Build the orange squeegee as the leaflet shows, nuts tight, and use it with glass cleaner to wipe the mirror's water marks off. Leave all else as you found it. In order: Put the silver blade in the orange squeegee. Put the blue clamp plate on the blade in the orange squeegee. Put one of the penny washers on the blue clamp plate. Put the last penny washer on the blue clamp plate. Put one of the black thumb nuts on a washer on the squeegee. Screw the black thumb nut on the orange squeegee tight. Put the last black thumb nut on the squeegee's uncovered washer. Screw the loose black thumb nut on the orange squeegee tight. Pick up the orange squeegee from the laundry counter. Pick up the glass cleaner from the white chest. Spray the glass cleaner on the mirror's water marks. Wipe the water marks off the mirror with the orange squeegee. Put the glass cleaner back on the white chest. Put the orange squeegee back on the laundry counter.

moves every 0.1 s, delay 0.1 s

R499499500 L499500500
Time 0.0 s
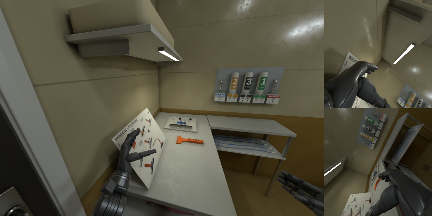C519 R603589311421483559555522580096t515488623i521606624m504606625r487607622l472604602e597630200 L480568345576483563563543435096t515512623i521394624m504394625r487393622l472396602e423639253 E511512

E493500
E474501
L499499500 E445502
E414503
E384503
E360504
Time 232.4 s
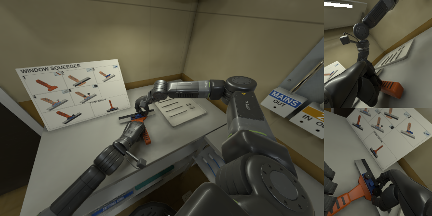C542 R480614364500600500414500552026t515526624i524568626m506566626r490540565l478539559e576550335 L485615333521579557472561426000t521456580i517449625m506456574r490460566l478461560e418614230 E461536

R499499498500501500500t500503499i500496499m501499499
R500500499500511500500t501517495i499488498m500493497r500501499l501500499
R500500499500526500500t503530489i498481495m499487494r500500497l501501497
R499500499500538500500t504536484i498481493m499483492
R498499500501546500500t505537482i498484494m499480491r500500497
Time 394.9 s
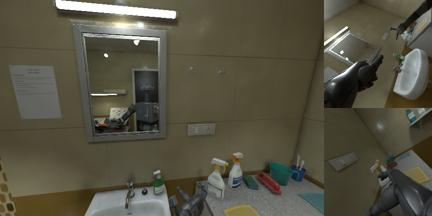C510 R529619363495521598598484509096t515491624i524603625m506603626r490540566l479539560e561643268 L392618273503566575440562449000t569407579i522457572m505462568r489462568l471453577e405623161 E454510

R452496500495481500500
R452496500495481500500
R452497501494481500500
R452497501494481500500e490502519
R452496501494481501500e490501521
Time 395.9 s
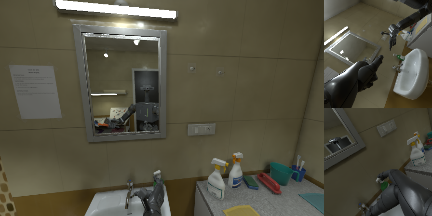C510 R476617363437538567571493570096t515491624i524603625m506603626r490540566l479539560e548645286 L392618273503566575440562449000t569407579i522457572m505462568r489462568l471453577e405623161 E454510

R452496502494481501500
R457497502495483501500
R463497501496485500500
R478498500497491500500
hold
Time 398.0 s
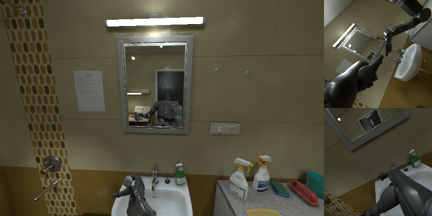C510 R456616362421542544549500587096t515491624i524603625m506603626r490540566l479539560e544643298 L392618273503566575441562449000t569407579i522457572m505462568r489462568l471453577e406623166 E454510

B473539558
B480529544
B489518526
B497507511
B503501507
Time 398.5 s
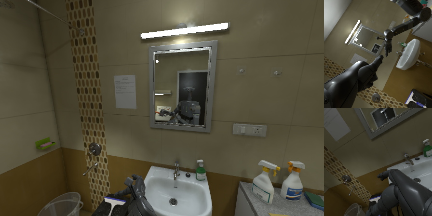C510 R456615364421542545549500587096t515491624i524603625m506603626r490540566l479539560e542643299 L393618275503565576440562449000t569407579i522457572m505462568r489462568l471454577e405623164 E454510

B508500512
B513503522
B518505532
B522507541
B526508548
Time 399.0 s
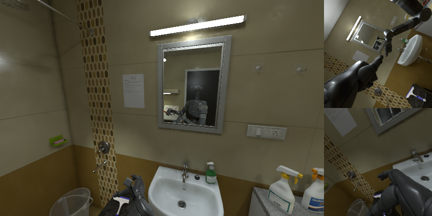C510 R455616363421542544549500587096t515491624i524603625m506603626r490540566l479539560e542643295 L392618273503566575440562449000t569407579i522457572m505462568r489462568l471453577e405623162 E454510

B530509555
B534510563
B537511568
B539512573
B542513577
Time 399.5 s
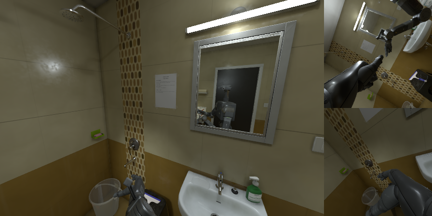C510 R455616362421542544549500587096t515491624i524603625m506603626r490540566l479539560e540643296 L392618273503566575440562448000t569407579i522457572m505462568r489462568l471453577e405623160 E454510

B544514581
B545515583
B545515584
B545515584
B546514585
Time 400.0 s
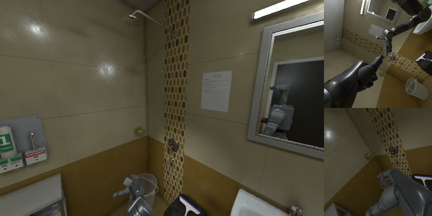C510 R456616362421542544549500587096t515491624i524603625m506603626r490540566l479539560e545643293 L392618273503566575440562448000t569407579i522457572m505462568r489462568l471453577e405623162 E454510

B545514583
B544514581
B543514579
B541512574
B537510567
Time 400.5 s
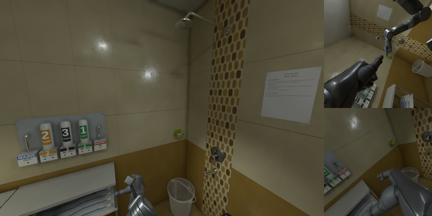C509 R456616367421542545549500587096t515491624i524603625m506603626r490540566l479539560e545643300 L392618278503566575440562449000t569407579i522457572m505462568r489462568l471454577e405624169 E454510

B534509561
B529510556
B525509549
B521508541
B517505533
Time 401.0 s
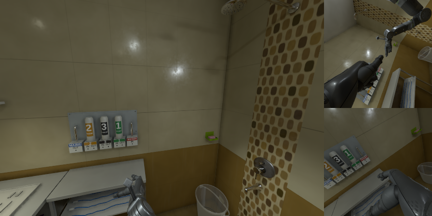C510 R456615362421542545549500587096t515491624i524603625m506603626r490540566l479539560e544643296 L393618273503566575441562449000t569407579i522457572m505462568r489462568l471454577e406623162 E454510

B513503524
B509501515
B504500507
B503498506
B507494513
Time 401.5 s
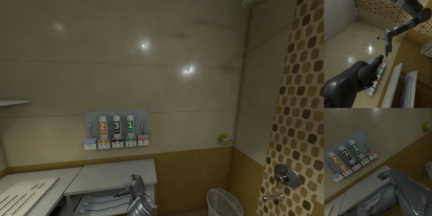C510 R456616362421543545549500587096t515491624i524603625m506603626r490540566l479539560e541643296 L392618273503566575441562449000t569407579i522457572m505462568r489462568l471453577e406623160 E454510

B513489525
B519485536
B524480544
B530476552
B535473560
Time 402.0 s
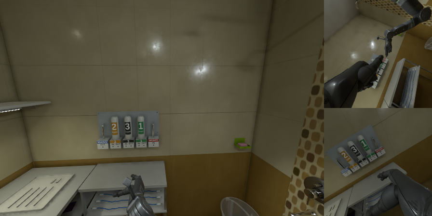C510 R454616364421542544549500587096t515491624i524603625m506603626r490540566l479539560e537643296 L390617274503566575440561449000t569407579i522457572m505462568r489462568l471453577e401624162 E454510

B542471574
B545472582
B542470580
B540468580
Lr500500496 B541469582
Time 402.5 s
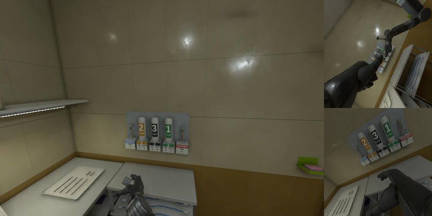C510 R451616363421542544549501587096t515491624i524603625m506603626r490540566l479539560e532643295 L388617273503566575440561448000t569407579i522457572m505462568r489462568l471454577e399623160 E454510

B542472583
B542471582
B540470579
B539468575
B537468570
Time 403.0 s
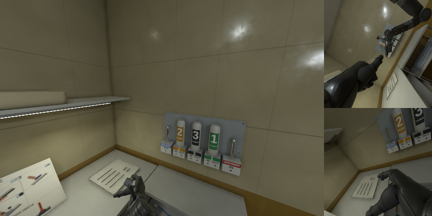C511 R457617360421543544549501587096t515491624i524603625m506603626r490540566l479539560e544643287 L393618271503566575441561448000t569407579i522457572m505462568r489462568l471454577e405623156 E454510

B532474562
B527480554
B523484545
B519487535
B514490525
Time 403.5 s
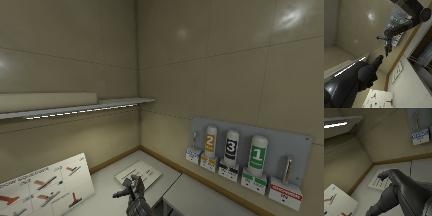C510 R456616363421542545549500587096t515491624i524603625m506603626r490540566l479539560e542643296 L392618274503566575441562449000t569407579i522457572m505462568r489462568l471454577e406623161 E454510

B508493515
hold
hold
hold
hold
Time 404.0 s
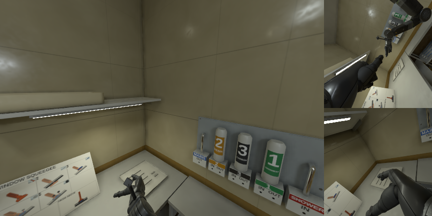C510 R456616363421542545549500587096t515491624i524603625m506603626r490540566l479539560e540643297 L392618273503566575440562449000t569407579i522457572m505462568r489462568l471454577e405623161 E454510

hold
hold
hold
hold
hold
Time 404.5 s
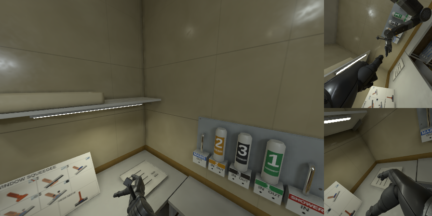C510 R456616363421542545549500587096t515491624i524603625m506603626r490540566l479539560e540643296 L392618273503566575441562448000t569407579i522457572m505462568r489462568l471454577e405623161 E454510

E505506
E527527
E559559
E589590
E605605
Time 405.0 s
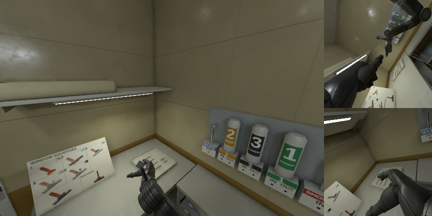C521 R482611369431542558565500576096t515491624i524603625m506603626r490540566l479539560e553638288 L403613293517566573432562461000t569407579i522457572m505462568r489462568l471454577e395618180 E465521

E599600
E573573
hold
hold
hold
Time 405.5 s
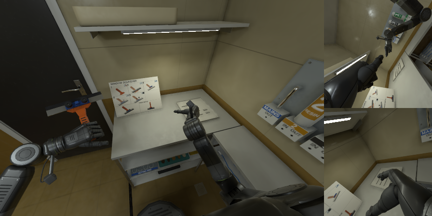C542 R533603368456542579587500549096t515491624i524603625m506603626r490540566l479539560e571630268 L433605325542566563422562487000t569407579i522457572m505462568r489462568l471454577e386610222 E485542

hold
hold
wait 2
B503497500
B512491501
B524482502
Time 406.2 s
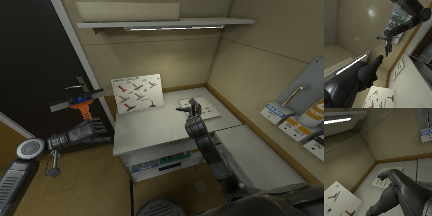C542 R535602369457542580588500548096t515491624i524603625m506603626r490540566l479539560e573630269 L434605326543565563422562488000t569407579i522457572m505462568r489462568l471454577e386610225 E486542

B535473502
B544466502
B548464503
B548464503
B544466503
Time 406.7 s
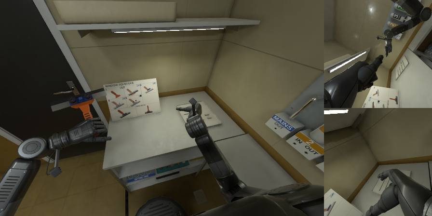C543 R535603368456543579588500548096t515491624i524603625m506603626r490540566l479539560e571629266 L434605326542566562422562487000t569407579i522457572m505462568r489462568l471454577e385610222 E486542

B538470502
B528478502
B517487501
hold
hold
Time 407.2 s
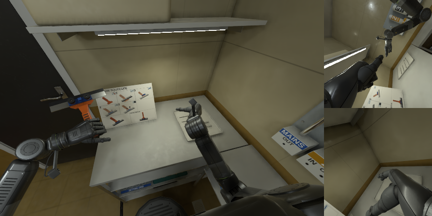C543 R534603367456542579588501548096t515491624i524603625m506603626r490540566l479539560e571629265 L433605325542566562422561487000t569407579i522457572m505462568r489462568l471454577e384610220 E486542

hold
hold
hold
hold
hold
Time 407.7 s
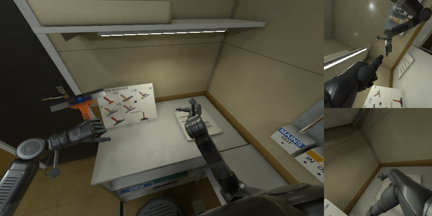C542 R535602368456542579588500548096t515491624i524603625m506603626r490540566l479539560e572630268 L434605326542566562422562488000t569407579i522457572m505462568r489462568l471454577e386610223 E486542

hold
hold
hold
R501503500e503503501 L501503500e505509501
R501511500e506509503 L501511500e511522503
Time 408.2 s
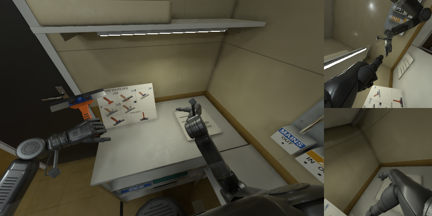C542 R535602368456542579588500548096t515491624i524603625m506603626r490540566l479539560e572629268 L434605326542566562422562488000t569407579i522457572m505462568r489462568l471454577e386611223 E486542

R501520500e508516503 L501519500e515533504
R501525500e508520502 L501524500e514535503
R501526500e507521501 L501525500e511532503
R500524500e505521502 L500523500e508529502
R500517500e504520506 L500517500e505527504
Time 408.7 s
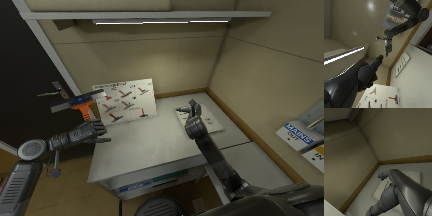C543 R535604368456542579588500548096t515491624i524603625m506603626r490540566l479539560e575627267 L434606325542566562422562488000t569407579i522457572m505462568r489462568l471454577e392615224 E486542

Re503512507 Le503517504
hold
hold
L500500499
hold
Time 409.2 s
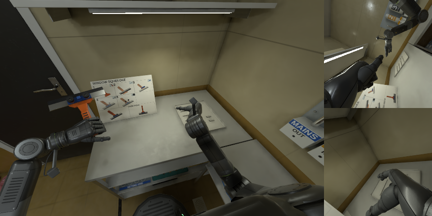C543 R535602367456542579588500548096t515491624i524603625m506603626r490540566l479539560e577627268 L434604324542566562422562488000t569407579i522457572m505462568r489462568l471454577e394617224 E486542

R502501499 L502500500
R510500498 L512506502498501500500
R519499497 L525513504496503500500
R524499496 L535518506494505500500
R523500496 L539519507494505500500
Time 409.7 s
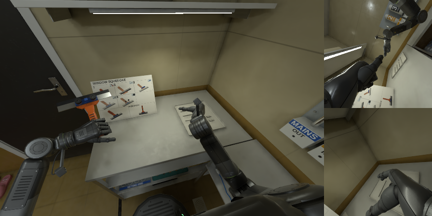C543 R541602365456542579588500548096t515491624i524603625m506603626r490540566l479539560e582626265 L443610326545569557422562487000t569407579i522457572m505462568r489462568l471454577e397619227 E486542

R515500498 L540520507494505500500
R506500499 L539521506494505499500
L538520507493505499500
L539520507493505499500
L538520507494505500500
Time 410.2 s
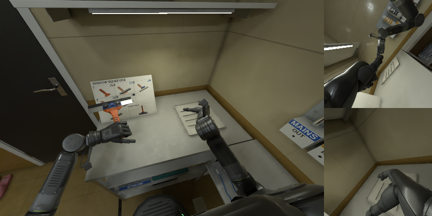C543 R545602365456542579588500548096t515491624i524603625m506603626r490540566l479539560e585625263 L461620328551574545422561487000t569407579i522457572m505462568r489462568l471454577e403622234 E486542

L539521506494505500500
L539521506494505499500
L538521506494504499500
L538520507494504500500
L538520507494505500500
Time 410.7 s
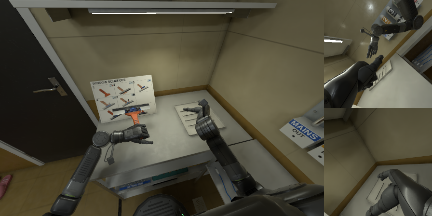C543 R545602365456542579588500548096t515491624i524603625m506603626r490540566l479539560e585625263 L482632331555577531422561486000t569407579i522457572m505462568r489462568l471454577e414625243 E486542

L539520506494505499500e521500520
L538521506494505499500e517497521
L538520507494505500500e519496522
L537520507494505500500e525496521
L535521505494504499500e528496519
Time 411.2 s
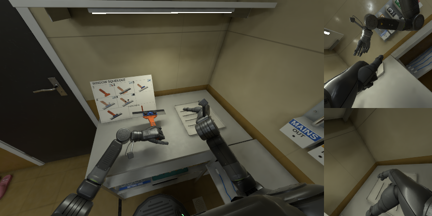C543 R545602365456542579588500548096t515491624i524603625m506603626r490540566l479539560e585625263 L502643334559580515422561486000t569407579i522457572m505462568r489462568l471454577e425624254 E486542

L531521505495504499500
L521520503497503500500
L512519501
L504519500
L501518500e504499502
